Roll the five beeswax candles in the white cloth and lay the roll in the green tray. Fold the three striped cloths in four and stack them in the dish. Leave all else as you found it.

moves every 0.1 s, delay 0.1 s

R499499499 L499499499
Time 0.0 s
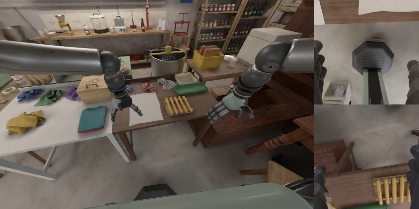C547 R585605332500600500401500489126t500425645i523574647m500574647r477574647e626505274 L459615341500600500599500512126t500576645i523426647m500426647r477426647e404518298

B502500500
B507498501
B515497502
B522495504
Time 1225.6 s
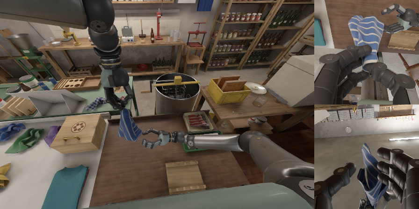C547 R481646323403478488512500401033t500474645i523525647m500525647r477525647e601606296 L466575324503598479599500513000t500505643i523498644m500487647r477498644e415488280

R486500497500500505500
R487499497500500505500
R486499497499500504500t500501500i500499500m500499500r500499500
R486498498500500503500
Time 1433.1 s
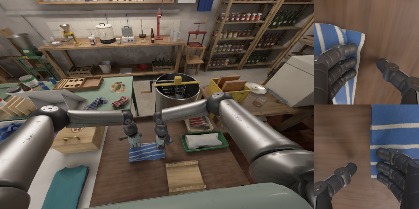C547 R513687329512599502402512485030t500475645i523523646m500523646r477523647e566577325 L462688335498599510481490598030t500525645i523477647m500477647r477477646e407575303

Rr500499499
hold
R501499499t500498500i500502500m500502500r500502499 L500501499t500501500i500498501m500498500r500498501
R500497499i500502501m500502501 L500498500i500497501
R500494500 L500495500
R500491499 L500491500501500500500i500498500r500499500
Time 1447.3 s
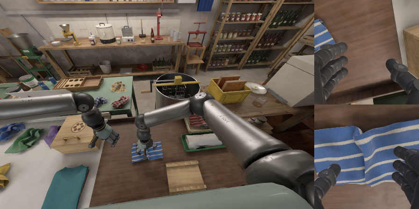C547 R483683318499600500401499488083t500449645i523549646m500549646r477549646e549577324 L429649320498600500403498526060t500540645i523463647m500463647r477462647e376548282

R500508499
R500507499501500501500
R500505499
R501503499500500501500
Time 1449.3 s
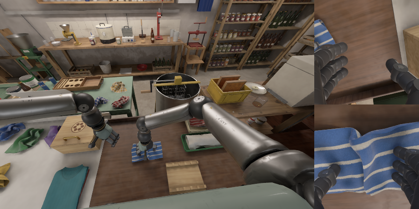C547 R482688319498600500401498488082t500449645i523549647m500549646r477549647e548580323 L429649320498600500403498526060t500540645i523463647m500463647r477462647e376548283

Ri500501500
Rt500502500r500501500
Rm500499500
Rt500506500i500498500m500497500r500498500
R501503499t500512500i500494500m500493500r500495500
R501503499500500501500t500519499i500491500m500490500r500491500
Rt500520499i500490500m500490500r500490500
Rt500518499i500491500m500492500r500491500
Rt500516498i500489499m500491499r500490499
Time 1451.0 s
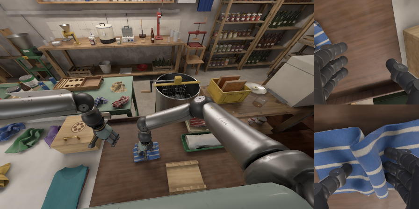C547 R482688319496600500401496488050t500468644i523535647m500535646r477535647e550580323 L429649320498600500403498526060t500540645i523463647m500463647r477462647e376548283

hold
Rt500494502i500497500
R503504499499500501500r500499500
Rt500494502
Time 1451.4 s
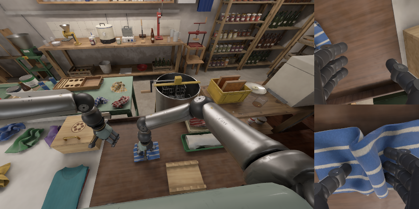C547 R482687319497600500401497488049t500467644i523533647m500533646r477533647e549580323 L429649320498600500403498526060t500540645i523463647m500463647r477462647e376548283

hold
Rt500493502i500501500
R503504499i500501500
Rt500492502
Rt500498501
R504504499t500504500i500498500m500498500r500498500
R504503499t500509498i500495499m500495499r500495499
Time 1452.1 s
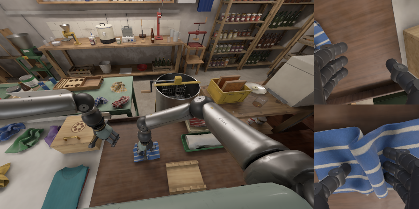C547 R482687319497600500401497488049t500467645i523533647m500533646r477533647e549580323 L429649320498600500403498526060t500540645i523463647m500463647r477462647e376548283

Rt500515497i500491499m500492499r500491499
Rt500517495i500490498m500490498r500490498
Rt500515496i500491499m500491499r500491499
R500502498t500512497i500492499m500492499r500492499
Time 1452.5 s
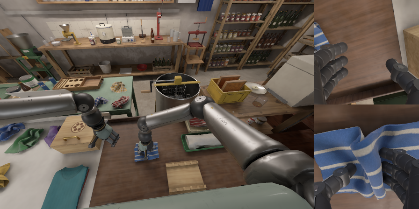C547 R482688318496600499401496488028t500480642i523525645m500525645r477525645e550580323 L429649320498600500403498526060t500540645i523463647m500463647r477462647e376548282

R501502499500500501500t500505500m500495500
R502502499i500496500m500496500r500495500
R503502499t500499502m500498501
R503503499i500498501r500498501
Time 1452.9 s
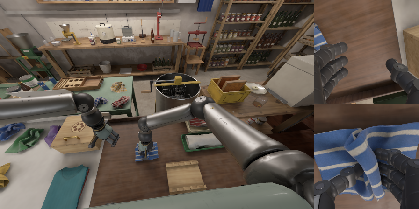C547 R482688318495600500401495488015t500487641i523519645m500519645r477519645e551581323 L429649320498600500403498526060t500540645i523463647m500463647r477462647e376548283

Rt500498502
Rt500500501i500497501m500498501r500498501
Rm500498500r500498500
Rt500505499i500495499m500496499r500496499
Rt500506498i500495499m500496499r500495499
R503504499500500500500t500509497i500494499m500494499r500494499
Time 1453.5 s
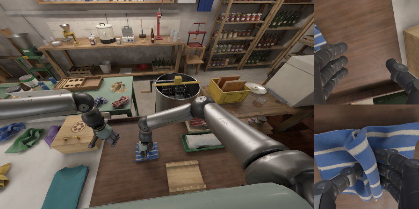C547 R482688319495600499401495488011t500488642i523516645m500516645r477516645e551581323 L429649320498600500403498526060t500540645i523463647m500463647r477462647e376548283

R503503499t500508497i500494499m500494499r500494499
hold
Rt500504499
Rt500502500m500495499r500498500
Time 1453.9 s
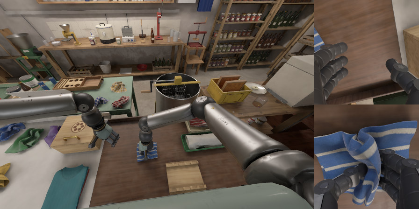C547 R482688319494600500401494488006t500492641i523512645m500515646r477511645e551581323 L429649320498600500403498526060t500540645i523463647m500463647r477462647e376548283

Rt500500501i500499500m500496500r500500501
Rt500499502m500497500
Rt500498502i500500501r500501501
Rt500497502m500498500
Rt500497502i500501501r500502501
Rt500496502
Rm500499501
Rt500496502r500502501
R503503499t500499501i500500501m500497500r500500501
R503502499t500503499i500497500m500495499r500498500
Rt500508497i500495499m500493498r500495499
R503501499i500495498m500493498r500495498
Rm500493498
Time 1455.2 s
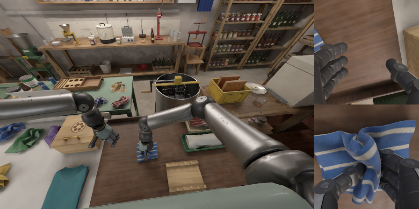C547 R482688318494600499401494488006t500491642i523511646m500514646r477510646e551581323 L429649320498600500403498526060t500540645i523463647m500463647r477462647e376548283

R502501499t500507498i500496499
Rt500507497
hold
Ri500496499m500492498r500497499
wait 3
R502501499
hold
R501499499
R501498499t500507497
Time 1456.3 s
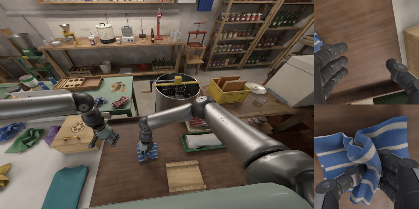C547 R482687318494600499401494488005t500492642i523509646m500514647r477508645e551580323 L429649320498600500403498526060t500540645i523463647m500463647r477462647e376548282

R501496499m500492497
R501492499500500499500
R501489499
R500488499
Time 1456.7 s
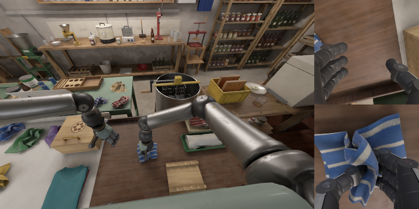C547 R482685318495600499401495488003t500493642i523508645m500513646r477508645e551579323 L429649320498600500403498526060t500540645i523463647m500463647r477462647e376548282

R501488499500500499500
R500487499
R500486499i500497499
R500486499500500499500
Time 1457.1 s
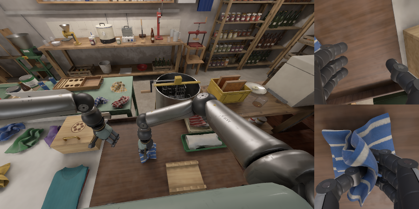C547 R482680318496600499401496487003t500493642i523508645m500513646r477508645e551576324 L429649320498600500403498526060t500540645i523463647m500463647r477462647e376548282

R500487499
R500487498
R501487499500501499500
R501487500
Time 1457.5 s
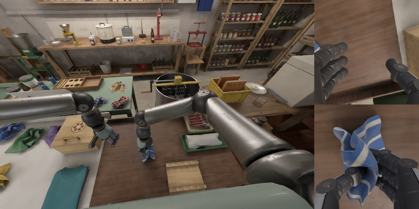C547 R482674318497600499401497488003t500493642i523508645m500513646r477508645e551573325 L429649320498600500403498526060t500540645i523463647m500463647r477462647e376548282

R500487499
R501489499
R500491499
R500493499501500499500
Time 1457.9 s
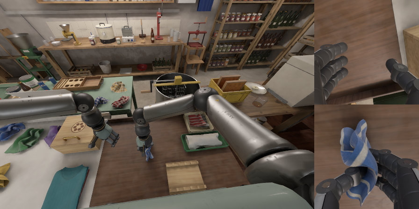C547 R482669318498600499401498488003t500493642i523508645m500513646r477508645e551570326 L429649320498600500403498526060t500540645i523463647m500463647r477462647e376548282

R501496499
R501498499500500500500
hold
hold
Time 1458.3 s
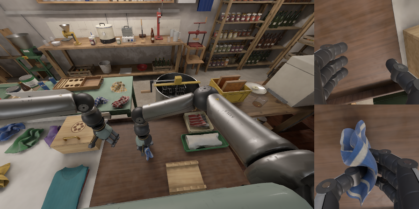C547 R482668318499600500401499488003t500493642i523508645m500513646r477508645e550570326 L429649320498600500403498526060t500540645i523463647m500463647r477462647e376548282

hold
hold
hold
hold
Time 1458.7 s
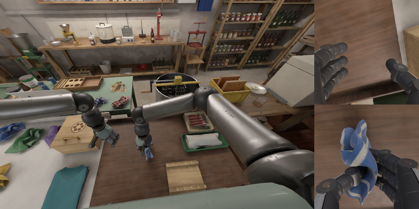C547 R482668318499600500401499488003t500493642i523508645m500513646r477508645e550570326 L429649320498600500403498526060t500540645i523463647m500463647r477462647e376548282

hold
hold
hold
hold
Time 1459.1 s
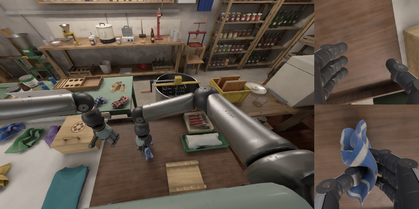C547 R482668318499600500401499488003t500493642i523508645m500513646r477508645e550570326 L429649320498600500403498526060t500540645i523463647m500463647r477462647e376548282

hold
hold
hold
R502495501e500490502
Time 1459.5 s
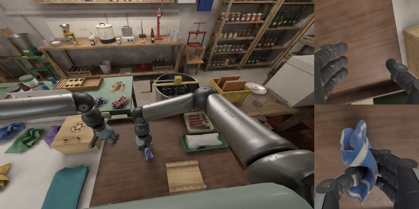C547 R482668318499600500401499488003t500493642i523508645m500513646r477508645e550570326 L429649320498600500403498526060t500540645i523463647m500463647r477462647e376548282

R504490503e499484503
R505483506e499480503
R506479508500500499500e501479503
R510477511e502472504
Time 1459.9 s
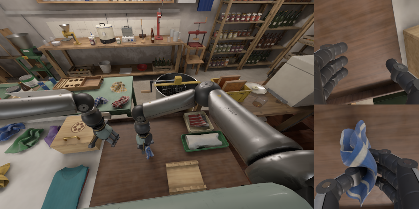C547 R483663320499600500401499488003t500493642i523508645m500513646r477508645e551562327 L429649320498600500403498526060t500540645i523463647m500463647r477462647e376548282

R515478513500500499500e506471504
R520482516500500498500
R523489517500500497500
R526494518500500497500
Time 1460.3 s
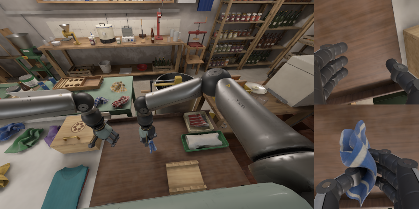C547 R490654327502600500401502488003t500493642i523508645m500513646r477508645e556552328 L429649320498600500403498526060t500540645i523463647m500463647r477462647e376548282

R527495518500500497500
R527496517500500497500e513489500
R527496518501500497500e509482499
R526496518501500497500e509485499
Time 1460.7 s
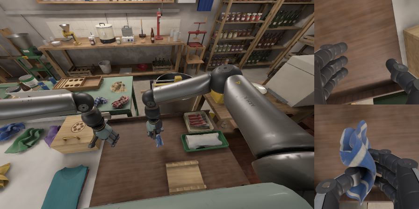C547 R501653335506600500401506488003t500493642i523508645m500513646r477508645e562546328 L429649320498600500403498526060t500540645i523463647m500463647r477462647e376548282

R526496517e513492499
R526495518500500498500
R527496518501500497500m500493498
R527496518501500497500
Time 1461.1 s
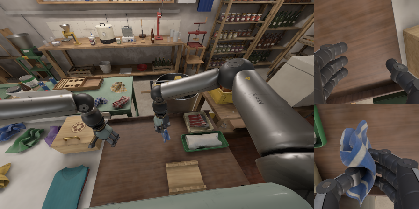C547 R512652344510600501401510488003t500493642i523508645m500513646r477508645e568544328 L429649320498600500403498526060t500540645i523463647m500463647r477462647e376548282

R526496517500500497500
R526496517500500497500i500497499r500497500
R526496518501500497500
R527495518501500497500t500507497
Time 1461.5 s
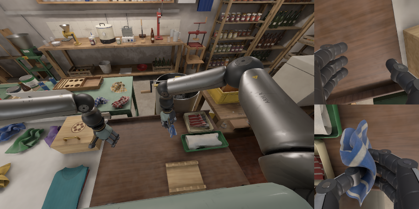C547 R523650352514599501402514488002t500493642i523508645m500513646r477508645e573542327 L429649320498600500403498526060t500540645i523463647m500463647r477462647e376548282

R527495517501500497500m500493498
R526496517501500497500i500497499e505494498
R527496518500500497500t500508497
R527496516500500497500
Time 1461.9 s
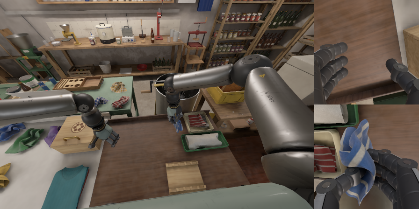C547 R535648360519598502402519488002t500493643i523508645m500513647r477507645e576539326 L429649320498600500403498526060t500540645i523463647m500463647r477462647e376548282

R528497515501500496500m500492498r500497499
R529498513501500496500i500496499
R530498511501500496500m500491497
R531498509501500495500
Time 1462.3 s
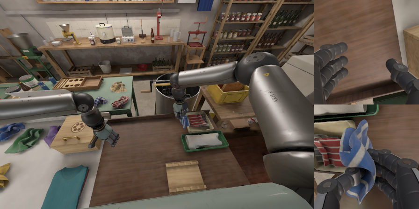C547 R547647367524597503404524488002t500493643i523507646m500513647r477507645e579539325 L429649320498600500403498526060t500540645i523463647m500463647r477462647e376548282

R530499509501500495500t500509496r500497499
R529499509501500495500
R530499509501500495500i500496498
R530499509500500495500
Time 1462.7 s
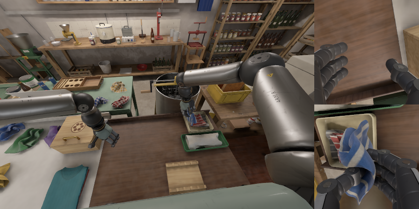C547 R560647372531595504406531489002t500493643i523507646m500512647r477506645e582539325 L429649320498600500403498526060t500540645i523463647m500463647r477462647e376548282

R530499508500500495500
R530499508501500496500
R530499509501500496500
R530499509501500495500
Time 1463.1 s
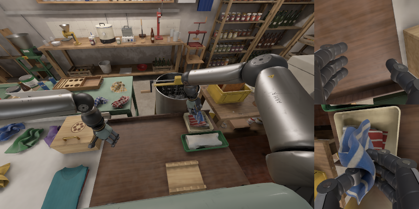C547 R574647376537593504408537489002t500493643i523507645m500513647r477506645e584540324 L429649320498600500403498526060t500540645i523463647m500463647r477462647e376548282

R530500509501500494500
R530503508501500493500
R528506507501500493500
R525508505501500492500
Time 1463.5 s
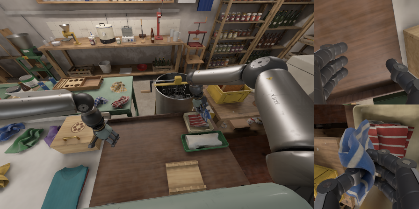C547 R587649381545589505412546490002t500493643i523507645m500512647r477506645e584544324 L429649320498600500403498526060t500540645i523463647m500463647r477462647e375548282

R520508504501499492500
R515508502501499493500
R510505501501500495500e495513502
R506502499501500497500e498511501
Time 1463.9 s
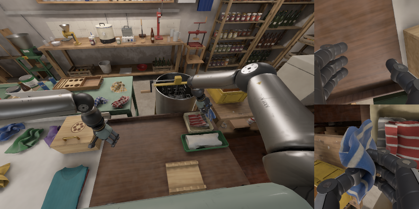C547 R595652383554584506417555490002t500493643i523507645m500512647r477506645e582549325 L429649320498600500403498526060t500540645i523463647m500463647r477462647e375548282

R502500499
hold
hold
hold
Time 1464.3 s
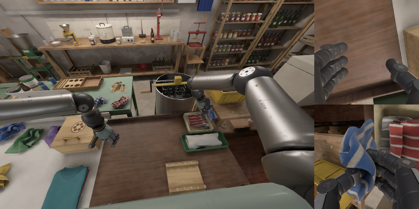C547 R596653383556583507418556490002t500493643i523507645m500512647r477506645e582550325 L429649320498600500403498526060t500540645i523463647m500463647r477462647e375548282

hold
hold
hold
hold
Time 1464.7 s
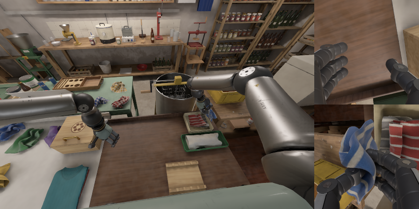C547 R596653383556583507418556490002t500493643i523507645m500512647r477506645e582550325 L429649320498600500403498526060t500540645i523463647m500463647r477462647e376548282

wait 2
R500501498
R500502498
R500504498500500499500e497512501
R499506499e496514501
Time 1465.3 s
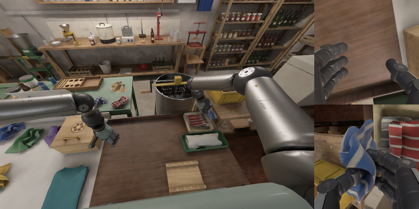C547 R596654383556583507418556490002t500493643i523507645m500512647r477506645e582552325 L429649320498600500403498526060t500540645i523463647m500463647r477462647e376548282

R499508498500500498500e492514502
R499508498501500498500
R499508498501500498500
R498509498500500498500
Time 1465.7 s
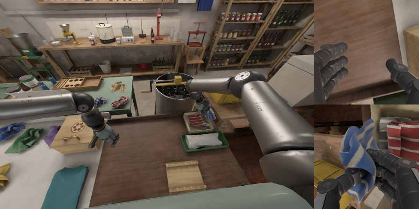C547 R596658383558581507419558490002t500493643i523507645m500512647r477506645e580556326 L429649320498600500403498526060t500540645i523463647m500463647r477462647e375548282

R498509499500500498500
R498509499
R497508498501500499500
R496508498
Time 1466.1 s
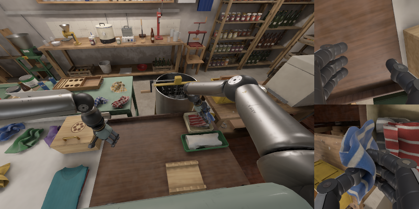C547 R595662383560580507421560490002t500493643i523507645m500512647r477506645e577560326 L429649320498600500403498526060t500540645i523463647m500463647r477462647e376548282

R496508498
R496507498
R495507498
R494508498e493514499
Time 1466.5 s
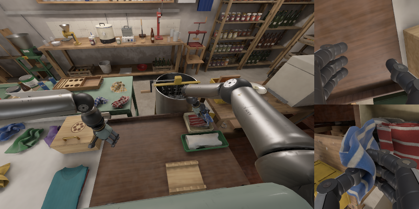C547 R593666383560579507421561491002t500493643i523507645m500512647r477506645e574563326 L429649320498600500403498526060t500540645i523463647m500463647r477462647e376548282

R494507498500500501500
R495506498
R495507498500500502500
R495507498500500504500
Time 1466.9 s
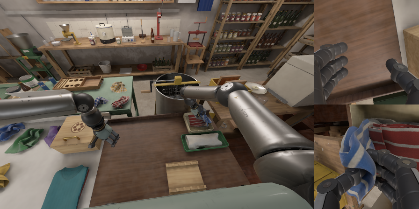C547 R590670382559580507420560491002t500493643i523507645m500512647r477506645e573566326 L429649320498600500403498526060t500540645i523463647m500463647r477462647e375548282

R495506498499500505500
R495506498499500506500
R495507497499500507500
R496508497499500508500
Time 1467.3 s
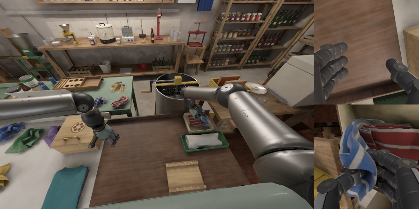C547 R587673382553585506416553490002t500493643i523507645m500512647r477506645e575567326 L429649320498600500403498526060t500540645i523463647m500463647r477462647e376548282

R496507498499500509500
R497505498499500509500
R498504498499500509500e513504496
R499503498500500509500e515504496
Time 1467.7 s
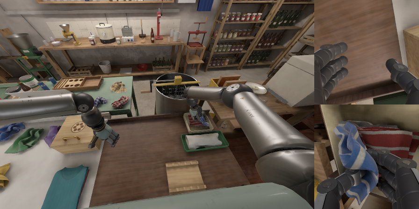C547 R585676382542591504410542489002t500493643i523507645m500512647r477506645e581567324 L429649320498600500403498526060t500540645i523463647m500463647r477462647e376548282

R501503498500500508500
R500501499499500507500
R500501499499500505500
R500500499500500503500
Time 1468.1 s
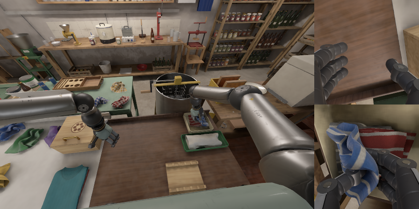C547 R584678382531595503406531489002t500493643i523507645m500513647r477506645e586567323 L429649320498600500403498526060t500540645i523463647m500463647r477462647e375548282

R500500498500500502500
hold
hold
hold
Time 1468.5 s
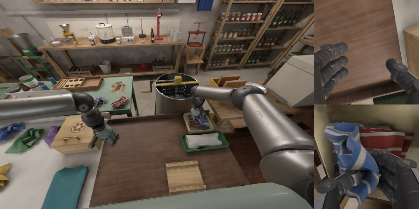C547 R585678382529596503405529489002t500493643i523507645m500513647r477506645e587567323 L429649320498600500403498526060t500540645i523463647m500463647r477462647e375548282

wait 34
R496501498500500503500
R494503497500500505500t500505498i500499500m500493498r500499500
R496502497499499508500t500496501i500505501m500499499r500505501
R498499497499500511500t500494501i500504501
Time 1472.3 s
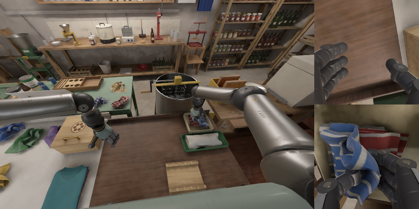C547 R583679381522598503403522488003t500493643i523508646m500513647r477507646e590567322 L429649320498600500403498526060t500540645i523463647m500463647r477462647e376548282

R498498498499500511500t500490502i500508501m500502499r500508501
R499498498499500511500t500493502i500503501m500500499r500503501
R499498498499500512500t500493501i500505500m500503500r500505500
R498497498499500512500t500498500i500501500m500501500r500502500
